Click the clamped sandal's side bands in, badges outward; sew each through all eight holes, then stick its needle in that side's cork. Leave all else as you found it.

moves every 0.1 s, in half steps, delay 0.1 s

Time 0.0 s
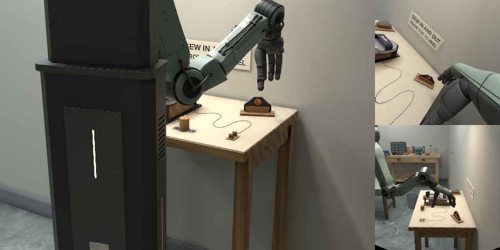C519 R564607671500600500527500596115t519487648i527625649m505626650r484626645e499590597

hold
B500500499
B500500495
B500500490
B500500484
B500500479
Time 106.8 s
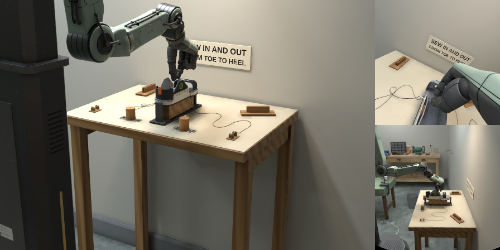C519 R493611705487598512557497582000t519543649i522569650m508552590r486548580e439563599

R494528503
R496522503
R497512501
hold
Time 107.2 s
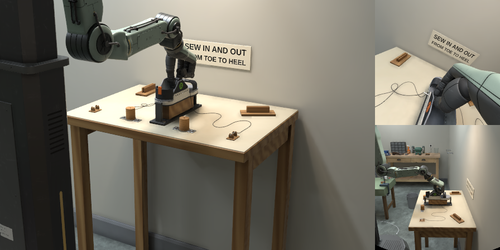C519 R492619705487598512557498582000t519543649i522569650m508552590r486548580e439563599

hold
hold
hold
hold
hold
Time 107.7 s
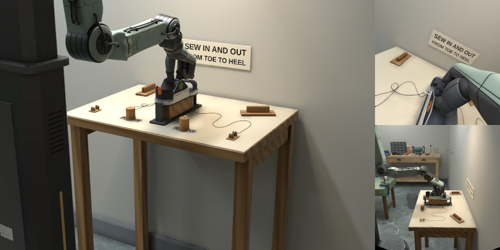C519 R492619705487598512557497582000t519543649i522569650m508552590r486548580e439563599

R504476497
R506450497
R496434503497500494500
R484434509493500487500
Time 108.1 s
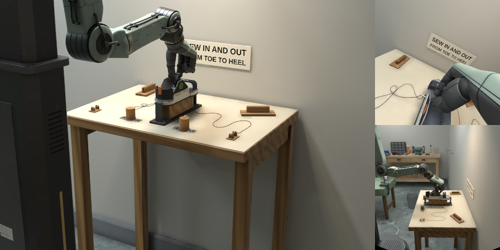C519 R493612705488599512557497582000t519543649i522569650m508552590r486548580e439563599

R472458517488502480500
R469488519483502472500t500498500i500502500
R472506517482502467500t500497500i500503500
R480514512482502467500
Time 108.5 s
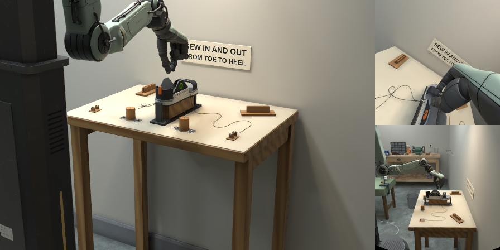C519 R488605708506600502557495582000t519542649i522569650m508552590r486548580e438563601

R484518507483502468500
R487520507483502468500
R487522507482502467500
R488522505482502467500
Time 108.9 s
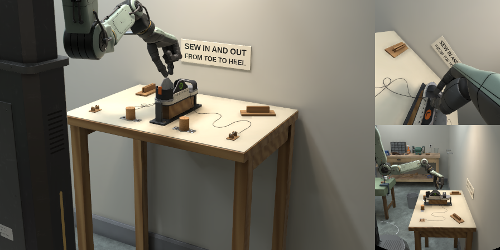C519 R486608709528596491557491582002t519540649i522571650m508552590r486548580e436563604

R489522508483502468500
R490524506483502468500
R491524504482502470500
R491520504483502472500
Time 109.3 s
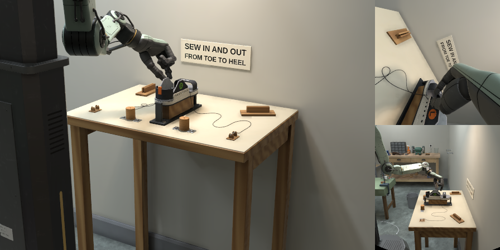C519 R484614710553582477556488582002t519540649i522571650m508552590r486548580e434562609

R494512503491500484500
hold
R500500500500500500500
hold
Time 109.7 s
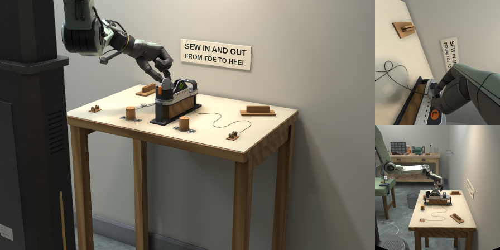C519 R483615710561574472555486583002t519540649i522571650m508552590r486548580e432561614

hold
hold
hold
hold
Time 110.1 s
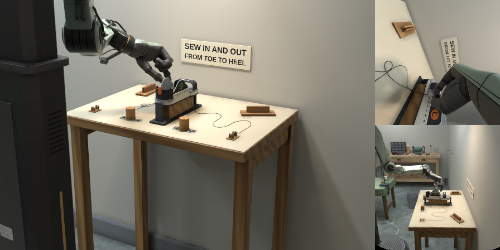C519 R483615710561574472555487583002t519540649i522571650m508552590r486548580e432561614

R503504499505500507500
R505510498508502514500
R505514498510502515500
R507514499512502516500
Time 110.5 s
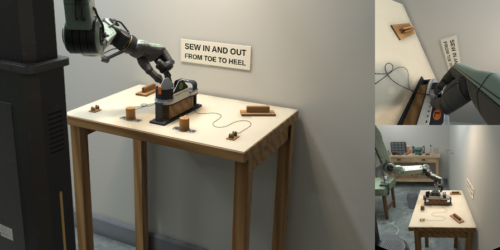C519 R483617710557578474556487582002t519540649i522571650m508552590r486548580e433561613

R505512498511502517500
R504512500511502517500
R504512500510502515500
R507512499510502515500
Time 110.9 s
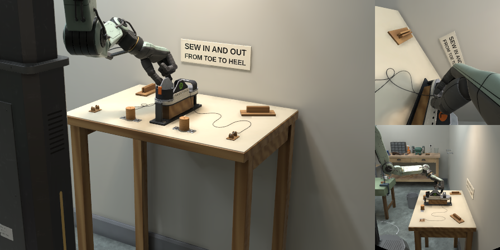C519 R484620710546587480559488580002t519540649i522571650m508552590r486548580e434562610

R503508499
hold
R500500500500500500500
hold
